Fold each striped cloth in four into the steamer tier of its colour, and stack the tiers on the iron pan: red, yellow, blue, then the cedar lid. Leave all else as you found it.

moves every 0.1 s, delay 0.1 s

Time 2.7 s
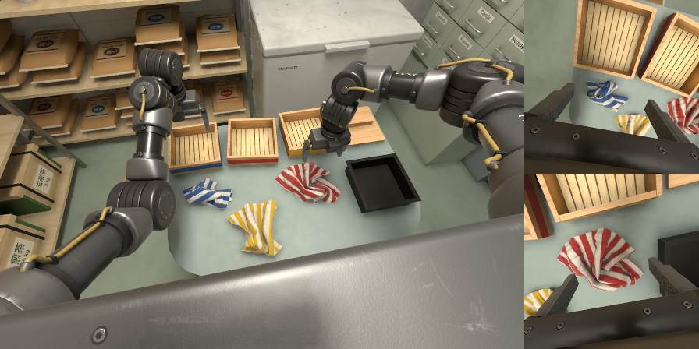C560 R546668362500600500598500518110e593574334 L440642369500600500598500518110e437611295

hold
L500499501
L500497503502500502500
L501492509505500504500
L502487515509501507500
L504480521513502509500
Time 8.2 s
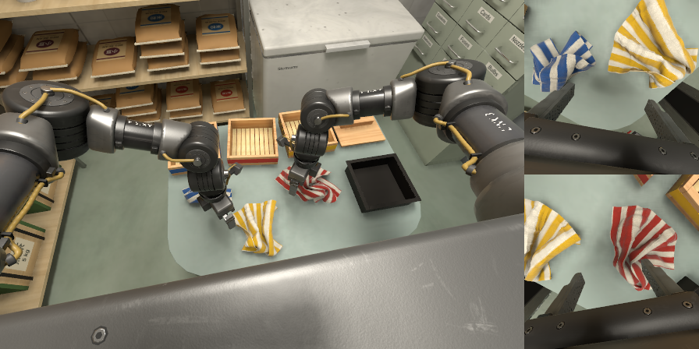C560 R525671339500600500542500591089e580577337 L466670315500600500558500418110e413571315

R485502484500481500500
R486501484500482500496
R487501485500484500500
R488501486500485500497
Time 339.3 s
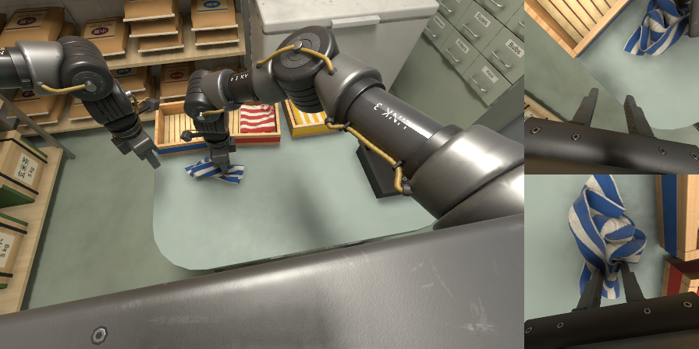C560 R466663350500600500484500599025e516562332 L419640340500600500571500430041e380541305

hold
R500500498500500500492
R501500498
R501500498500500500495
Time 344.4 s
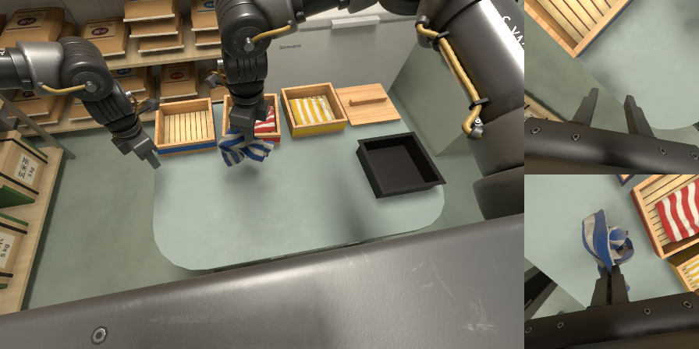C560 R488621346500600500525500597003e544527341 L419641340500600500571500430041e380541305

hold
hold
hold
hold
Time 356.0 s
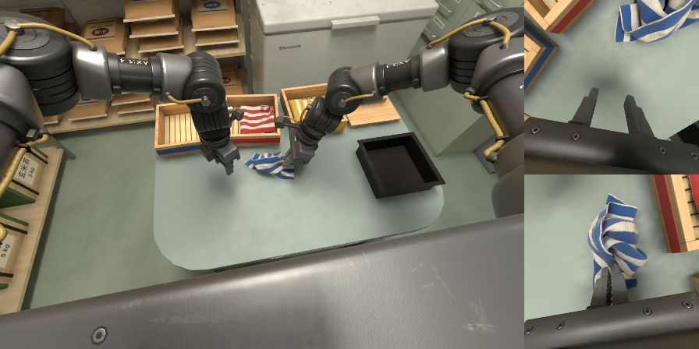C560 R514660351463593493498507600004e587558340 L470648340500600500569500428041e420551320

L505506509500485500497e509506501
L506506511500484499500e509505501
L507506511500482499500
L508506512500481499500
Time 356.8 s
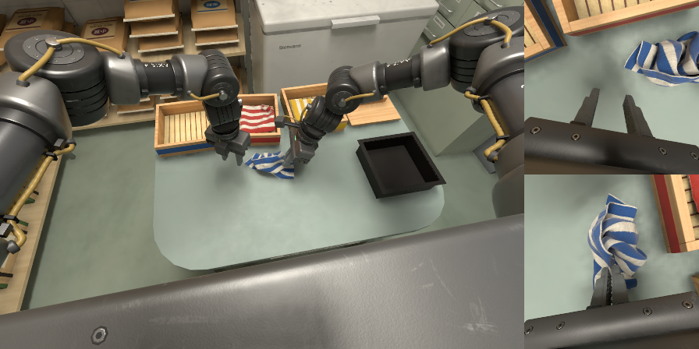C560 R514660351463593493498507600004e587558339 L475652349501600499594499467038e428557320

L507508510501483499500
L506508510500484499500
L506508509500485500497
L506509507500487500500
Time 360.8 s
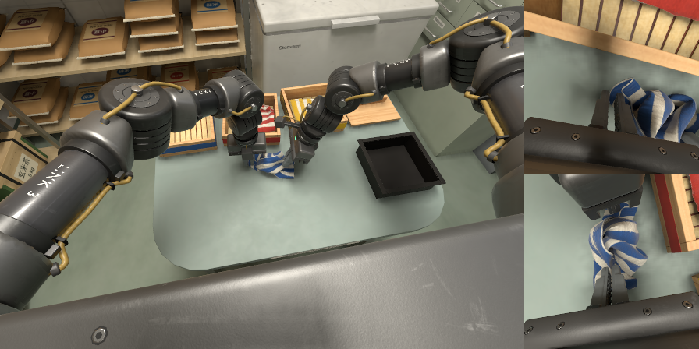C560 R514660351463593493498507600004e587558340 L486668356502600501600498506010e447571316

L503502500500500500495
L504502500
L503502500
hold
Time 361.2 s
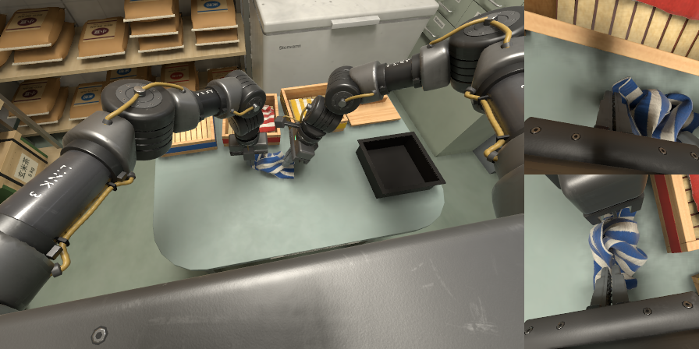C560 R514660351463593493498507600004e587558340 L487668356502600501600498506002e448572316

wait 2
L501501499
L501500499
L500498500
L499496500
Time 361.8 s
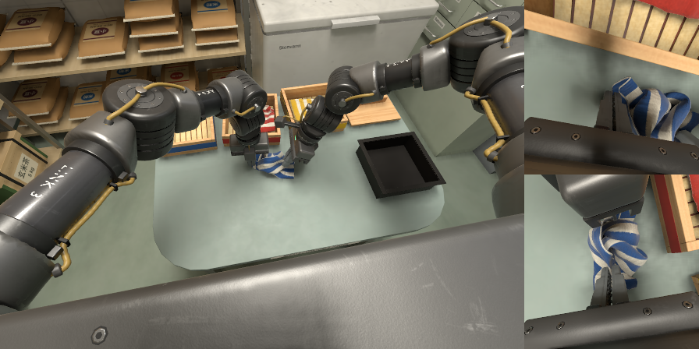C560 R514660351463593493498507600004e587558340 L488667355502600501600498506002e448571316

R500499500500501499500 L497495499500502501500
R500498500500501497500 L494493497500504501500
R499496500500502495500 L489492495499507501500
R499495500501503494500 L484491494499509501500
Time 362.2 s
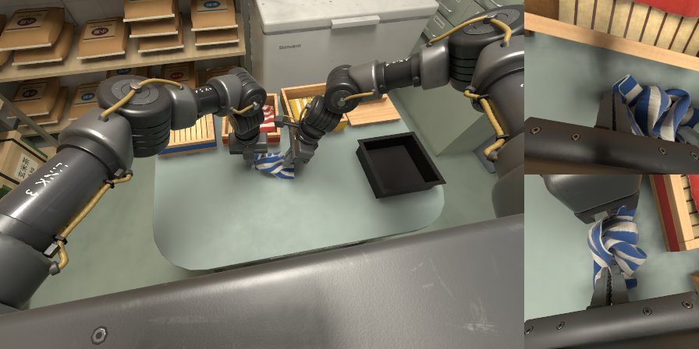C560 R514659351466594494500507600004e586557340 L486665355501600500600499502002e445569317

R499494500500504492500 L481491493499511501500
R500494500500504492500 L479491493500512501500
R500493501500505492500 L481490492500512501500
R500493501500505492500 L483489492500512500500
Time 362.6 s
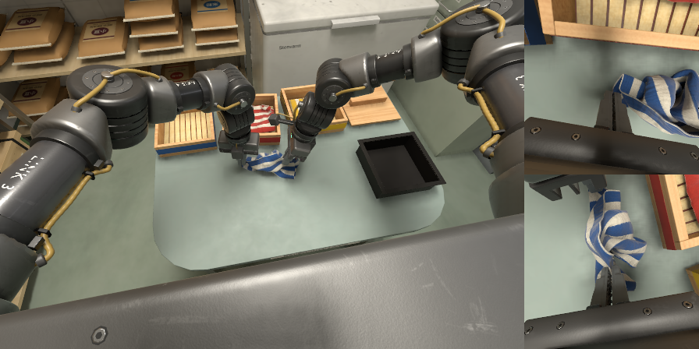C560 R514657351475597496506506600004e581554342 L479662352500600500599500486002e436566318

R500491501500505492500 L487488494499511500500
R500490501500505493500 L488488495499510500500
R500489501501506493500 L490486496500510500500
R499488502501506493500 L491484495500511500500
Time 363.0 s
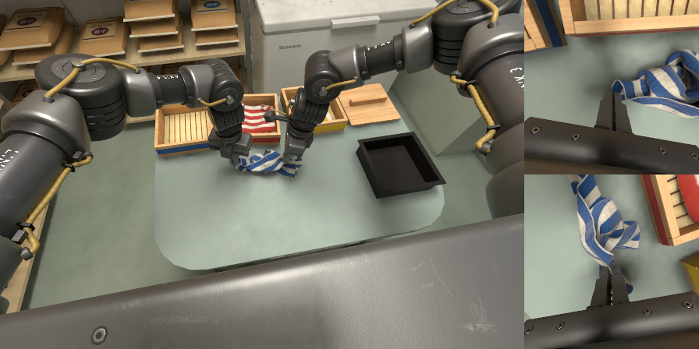C560 R514653351484599497513505599004e576550343 L474657350500600500596500473002e429562319

R499487502501506494500 L491483495500511500500
R499487502500506494500e484485502 L491482496500511500500e490482503
R500486502500507494500 L492482496500510500500
R500486502500506494500 L493482496500510500500
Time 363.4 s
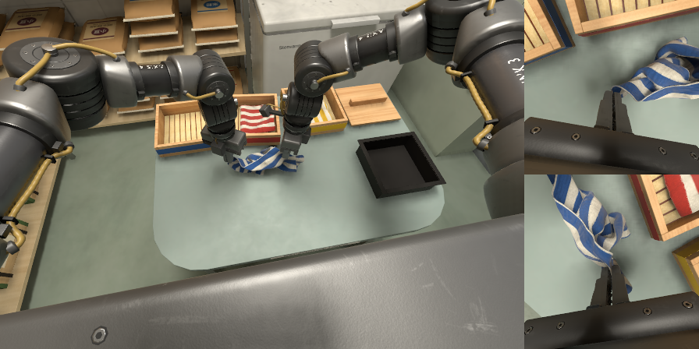C560 R514648352492600499522503598004e570545344 L471650348500600500591500459002e424555320

R500487501501506494500 L494484496499509500500
R499489501500505495500 L494486497499508500500
R499491501500504496500 L496489497500506500500
R500493502500503497500 L496491498500505500500
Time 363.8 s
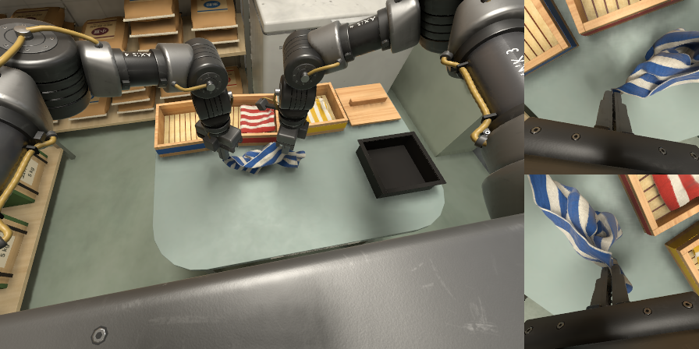C560 R514644353498600500528501596004e566542344 L468645347500600499587500450002e421551320

R500496501 L498495499
hold
hold
hold
hold
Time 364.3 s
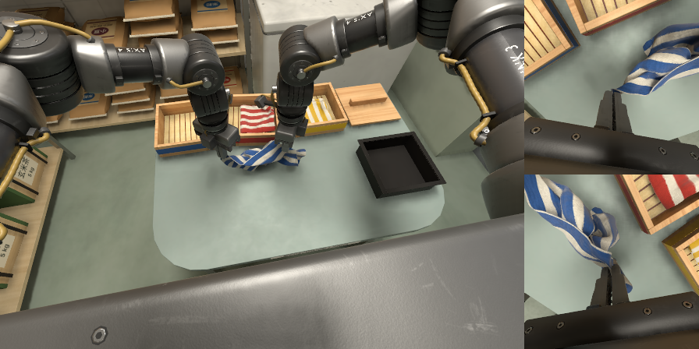C560 R514643353500600500530500596004e564541344 L468643347500600499585500448002e420550320

hold
R500497500 L497496499501501500500
R501493501 L495493499501502500500
R501490501500501500500 L491489499501503500500
R501488501 L490488498500504500500e493479499
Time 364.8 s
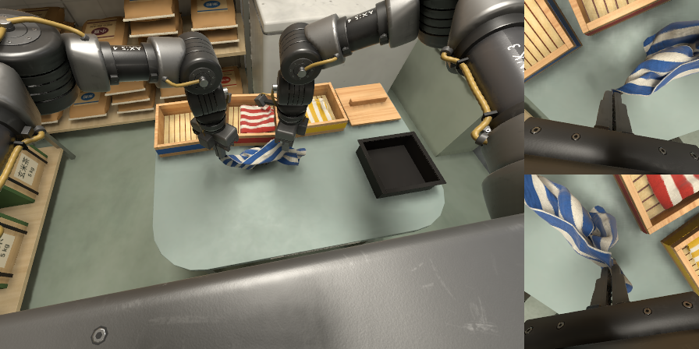C560 R514641353500600500530500595004e565539344 L466641347500600500584500446002e418548319

R502487502 L490486497500504500500e492476499
R502485502 L490484498500503500500
R502485502 L492484498500502500500
R501483502 L494482499500502500500
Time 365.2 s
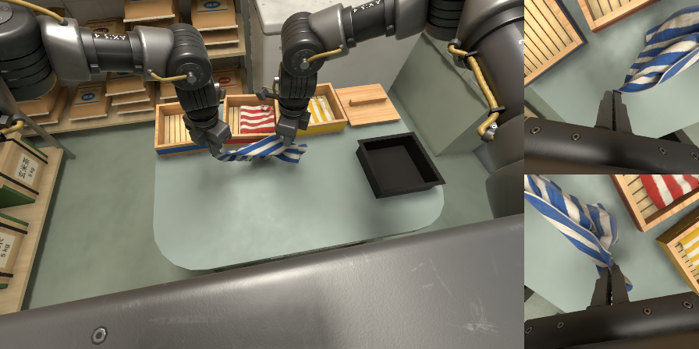C560 R514636354500600500530500595004e566536344 L463636346500600501582500443002e414541319

R501480502 L496480499
R501477502 L497476499
R501472502 L498472499e500475497
R501469502 L499469499e502469496
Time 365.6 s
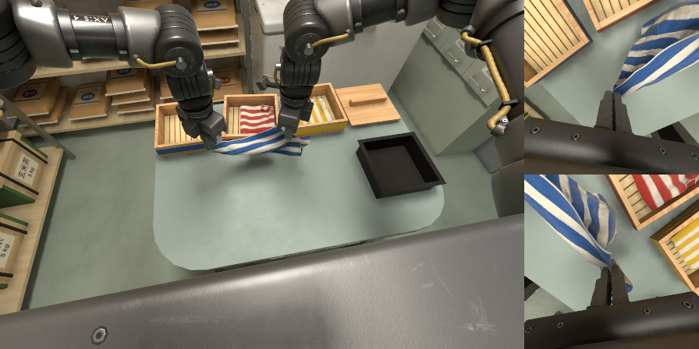C560 R515628355500600500530500595004e568530343 L461627346500600501581500442002e412535318

R500468501 L499469499e502468495
R500470501 L499470499
R500474501 L499474500
R500480501 L499479500
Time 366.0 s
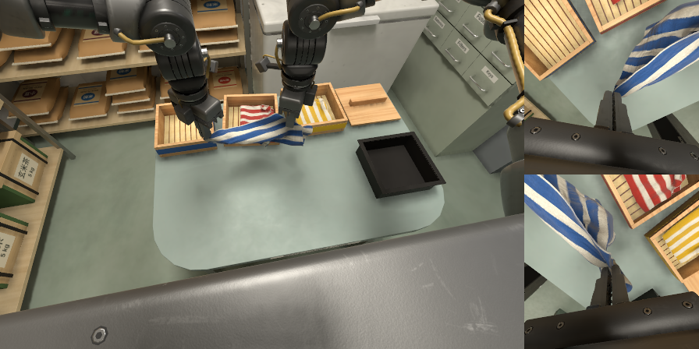C560 R515616355500600500530500595004e569523341 L461616346500600501581500442002e412524316

R500488501 L500488500
hold
hold
hold
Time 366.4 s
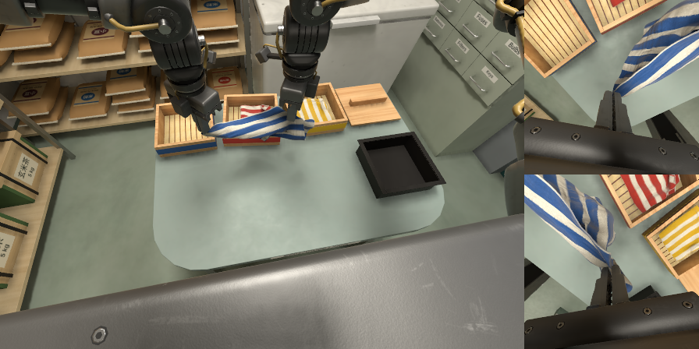C560 R515613356500600500530500595004e570521341 L461613345500600500581500442002e412522316

hold
hold
hold
hold
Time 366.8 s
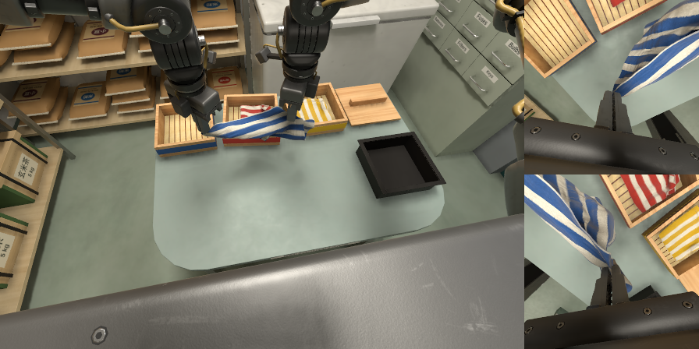C560 R515613356500600500530500595004e570521341 L461613346500600500581500442002e412522316

R501505494e501500500 L501505495
R502510489e502504501 L502510489
R503515483e504506501 L502515483
R503517480 L503518480
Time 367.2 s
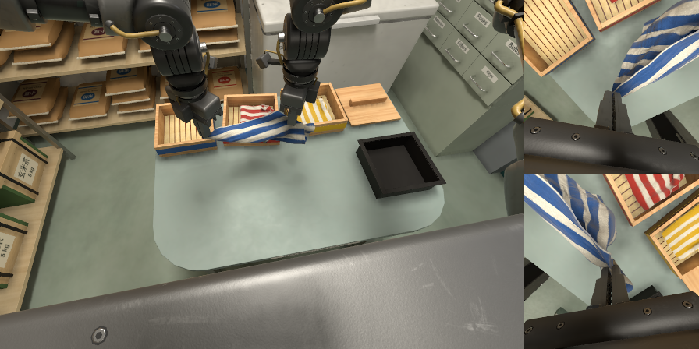C560 R516616352500600500530500595004e570522341 L462616342500600501581500442002e411524316

R504520478 L504521478
R504522477 L504522477
R504523479 L503522479
R503522481 L503522481499500500500
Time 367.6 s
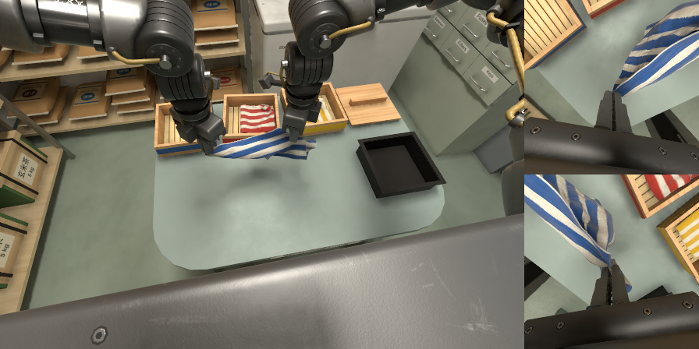C560 R517624344500600500530500595004e571527342 L463624334500600501581500442002e410530317

R502521485 L502522485
R502521490 L502521490
R501520495 L501520495
R500519498 L501518498
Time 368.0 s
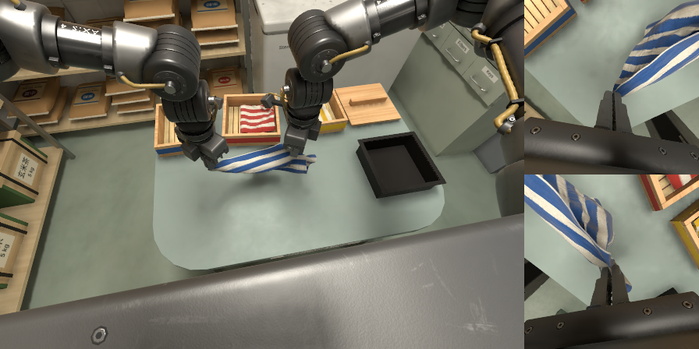C560 R518632340500600500530500595004e571533343 L464632330500600500581500442002e411536318

R500518500 L500518499e503510502
R500518500 L499518500
R500517500 L499517500
R500517500 L500518500
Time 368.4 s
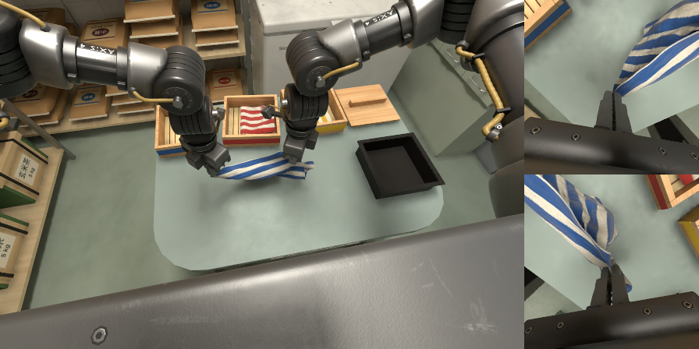C560 R518641340500600500530500595004e570540344 L464640330500600499581500442002e411542318

R500516502 L500517502
R499517505 L499517506
R498517510 L498517510
R497517514 L497518514
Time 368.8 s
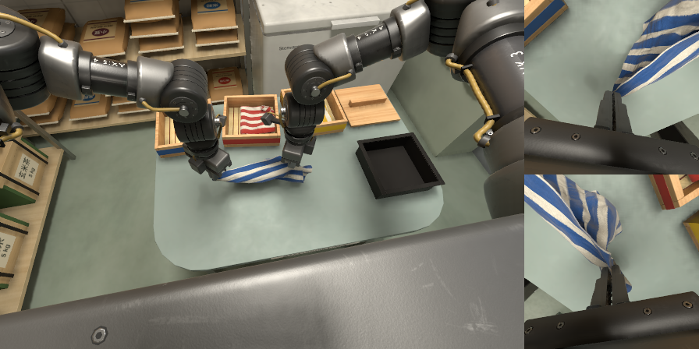C560 R517647341500600500530500595004e569545344 L463647332500600499581500442002e412547319

R497516517 L497518517
R497516518 L497517518
R497514517 L497515517
R497512517e494506500 L496513516
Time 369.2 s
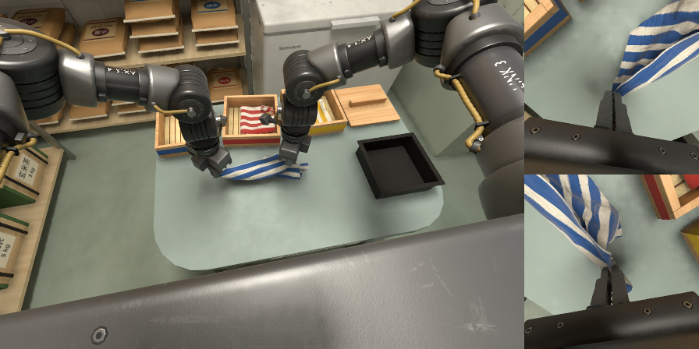C560 R516653348500600500530500595004e567549344 L462653338500600499581500442002e414552319

R497510515e494505500 L497512515
R497508514e494504500 L497510515
R497507514e494505500 L498509514
R498507514e493503500 L497509514
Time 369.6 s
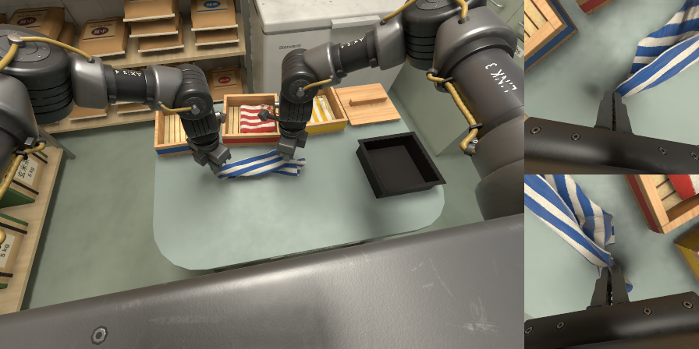C560 R515655354500600500530500595004e564550344 L461657344500600499581500442002e416554319

R498507513 L498509512
R498505512 L497507512
R498504509 L498506509
R499503507 L498504508
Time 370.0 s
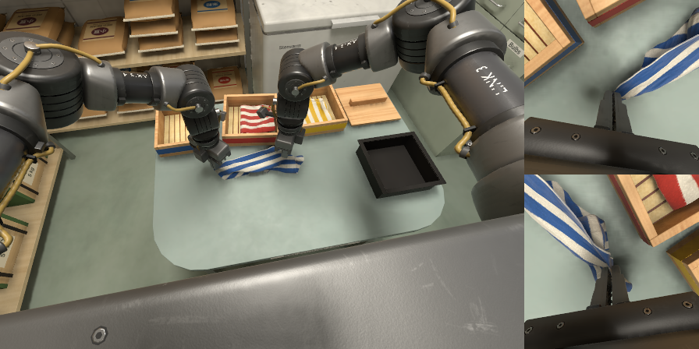C560 R514658358500600500530500595004e562552344 L460659348500600499581500442002e418556319

R499502504
hold
R500500500
hold
L500500500
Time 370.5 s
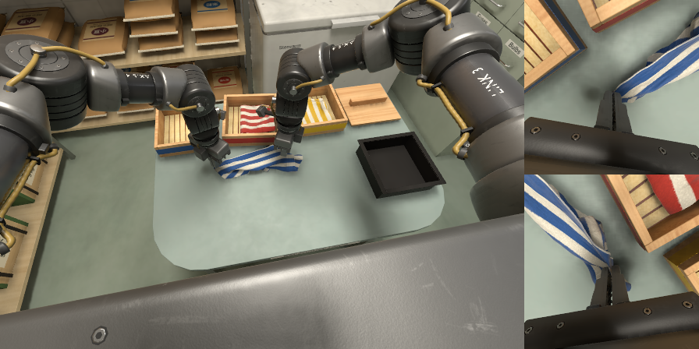C560 R514658359500600500530500595004e561552344 L460660349500600500581500442002e419557319

R501502498 L500500498e500497500
R501505494 L501501494e499498500
R502508491 L502502491e499498500
R502509490 L502503490e497501499
R502507493500500500510 L501502493
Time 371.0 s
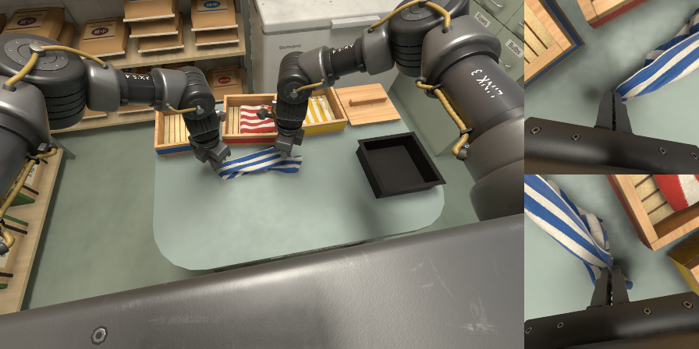C560 R515660357500600500530500595004e562554344 L460661347500600500581500442002e418556319

R502504499
R501501504500500500517
R501500506 L500500499
R501500506500500500504
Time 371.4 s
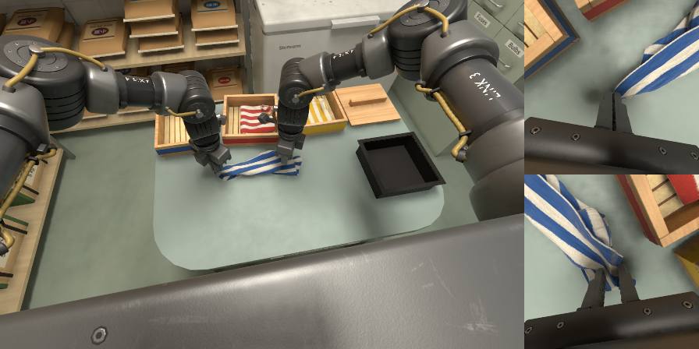C560 R515662357500600500530500595023e562555344 L461661346500600500581500442002e418557319

R501499504
R501499504
R502498505
R503498508
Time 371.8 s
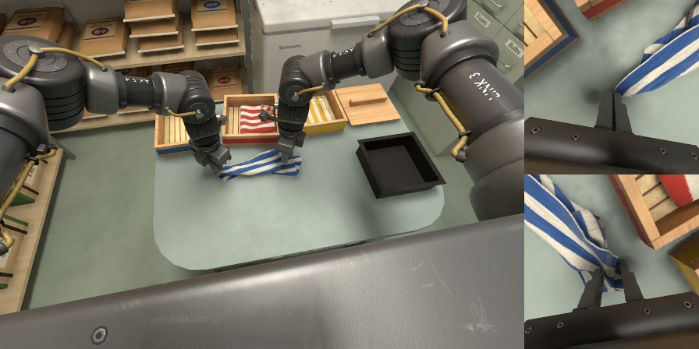C560 R516662359500600500530500595027e562555344 L461661346500600500581500442002e418557319

R503497509
R503496509
R502495507
R501494505
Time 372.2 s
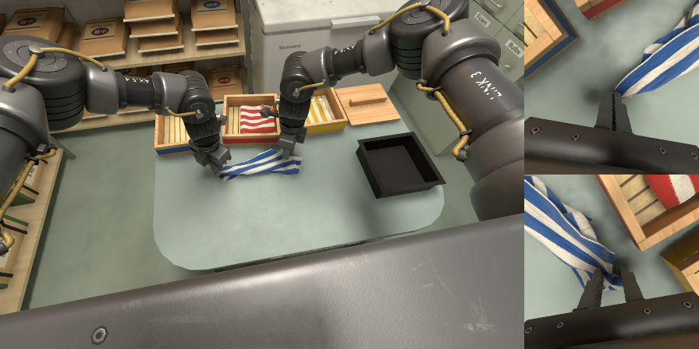C560 R517661362500600500530500595027e562554344 L461661346500600500581500442002e418557319

R500492501
R500489499
R501486498
R501485498500500500503
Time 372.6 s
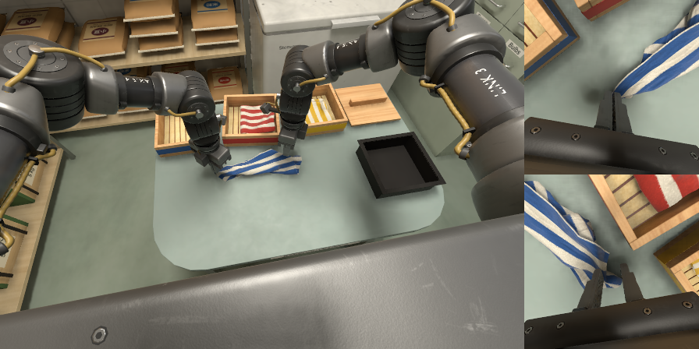C560 R517657362500600500530500595027e563551344 L461661346500600500581500442002e418557319

R501484497
R501484496500499500504
R501484494
R501485493500498500500
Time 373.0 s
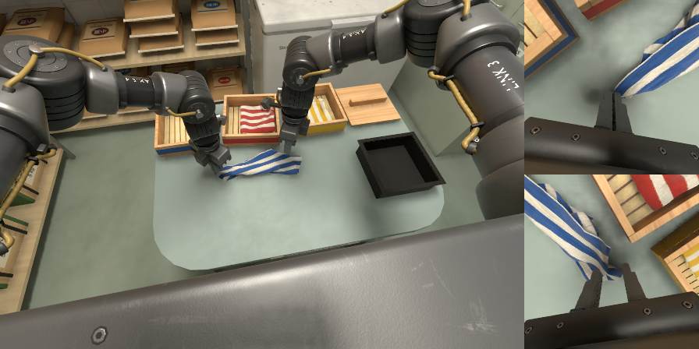C560 R518651361500600500530500596031e566547344 L461661346500600500581500442002e418557319

R501485492500496500500
R501487492500495500504
R501488493500496500500e502489499
R501492494499497500500e502490500
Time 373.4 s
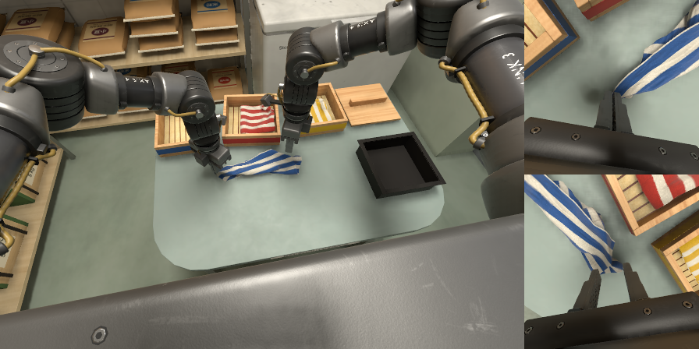C560 R518646359500600501525500597035e568543344 L461661346500600500581500442002e418557319

L500500500
hold
hold
hold
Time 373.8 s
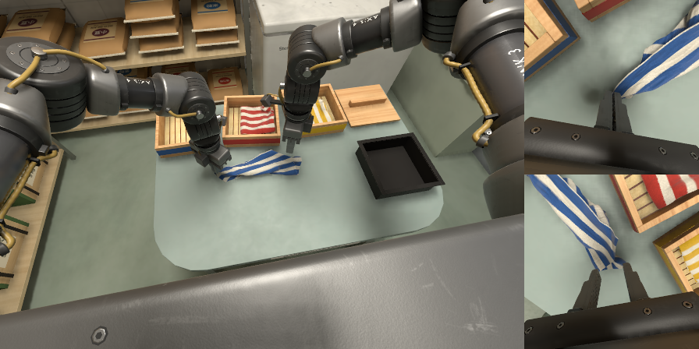C560 R518646357500600500523500597035e568543344 L461662346500600500581500442002e418558319

R501495499 L502493500
R502491498501499500500 L505487499
R504487497501498500500 L509480498
R505486496500497500503 L511477497
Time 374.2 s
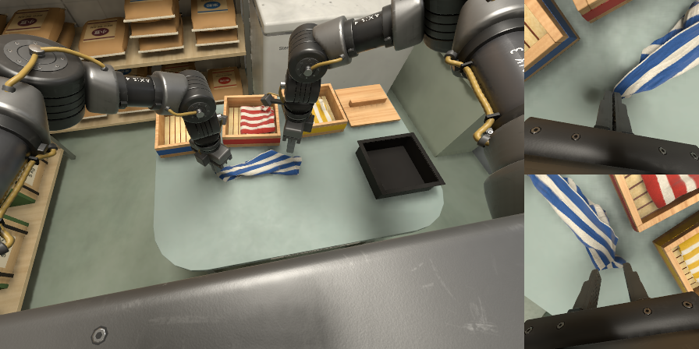C560 R519643357500600500522500597035e569540344 L462659345500600500581500442002e419555319

R505484496 L512474497
R505482495500497500500 L512473497
R505481495 L512471498
R505481494500497500500 L512470497
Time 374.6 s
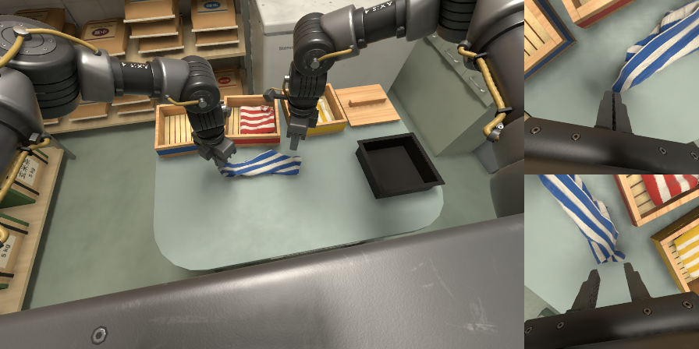C560 R520637355500600500519500598038e572536343 L466650344500600500581500442002e420549320

R504481494500497500500 L511469497e505475501
R504481494500497500500 L510469496500500500500e504475500
R503481494500497500500 L507468496
R503482494500497500503 L505469495
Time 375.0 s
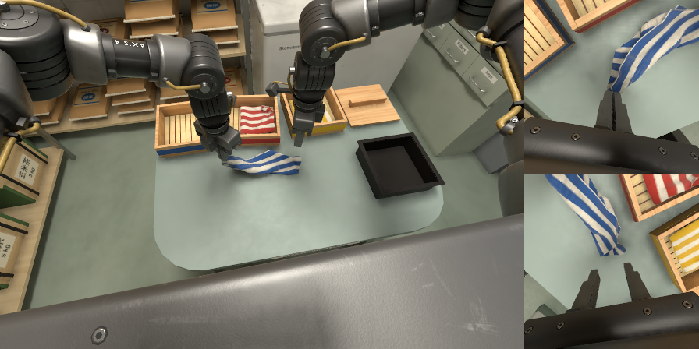C560 R522631354500600501516499599038e574532342 L470640344500600500581500442002e421542320

R501482494500497500500 L503468495
R500483493500497500500e501486497 L502468494
R499483492500497500500e500485497 L501466494500500500500
R499482491500496499500e500484497 L501463494e498469494
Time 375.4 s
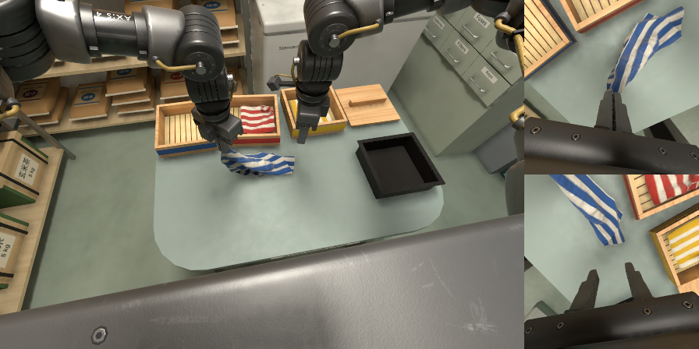C560 R523624351500600501511499599041e576525341 L471626341500600500581500442002e420532319

R498482490500496500500e500486496 L501462493e498467493
R498481489500496500500 L502461492e499467492
R497482489499497500503 L501461493e500463490
R497482490499497500500 L501462493e501464489
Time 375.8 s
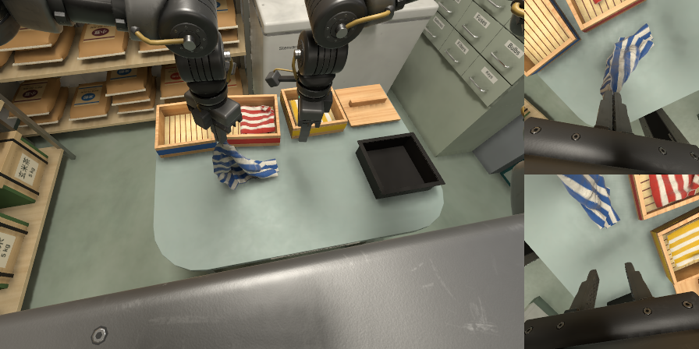C560 R522617347500600501506499600041e577520339 L472611339500600500582500442002e419519316

R496483491500496500500 L501463493e501466488
R496484491500496500500 L501465493
R496486491500497500500 L501469494
R497488492500498500500 L501472495
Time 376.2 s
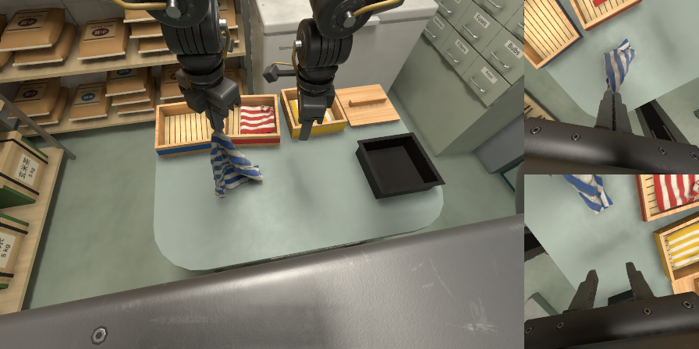C560 R520610344500600501502499600044e576515338 L472598336500600500582500442002e419508312

R498490494500498500500 L501477496
R498492496 L500482497
R499495497 L500490498
hold
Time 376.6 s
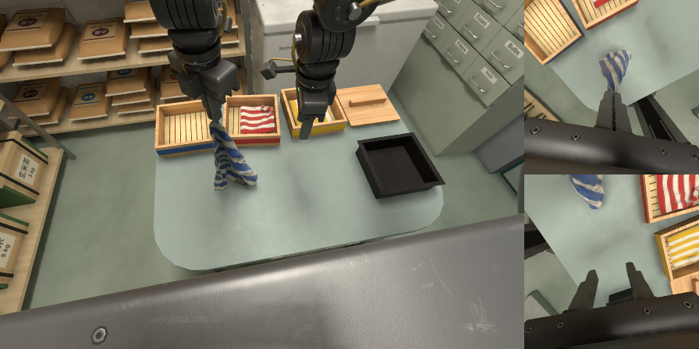C560 R520607342500600501500499600044e576513337 L472589335500600500582500442002e418503309

L500500500
hold
hold
R500500500
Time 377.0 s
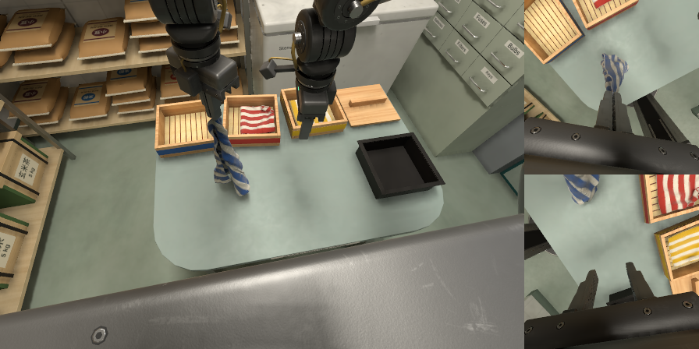C560 R520606341500600501500499600044e576513337 L473589335500600500582500442002e419503309

hold
hold
hold
hold
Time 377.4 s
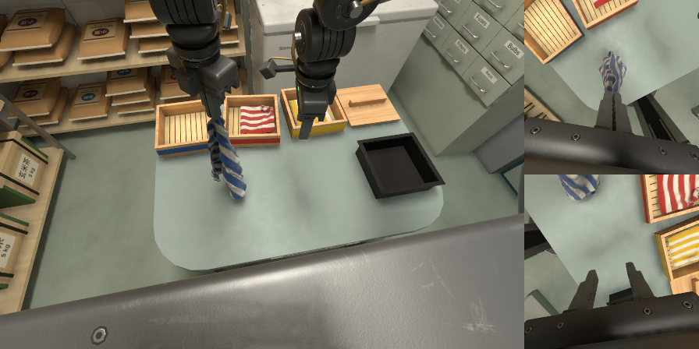C560 R520606341500600501500499600044e576513337 L473589335500600500582500442002e419503309

hold
hold
hold
hold
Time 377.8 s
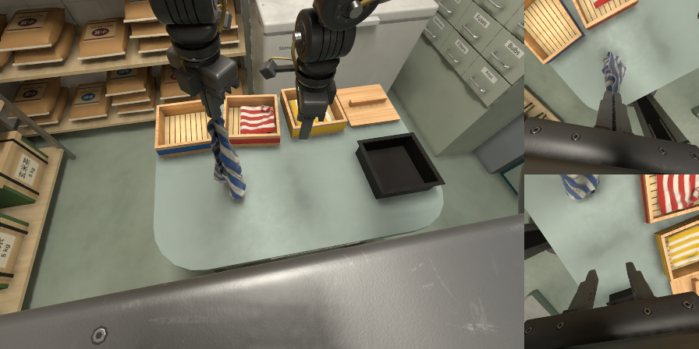C560 R520607341500600501500499600044e576513337 L473589335500600500582500442002e419503309

hold
hold
hold
hold
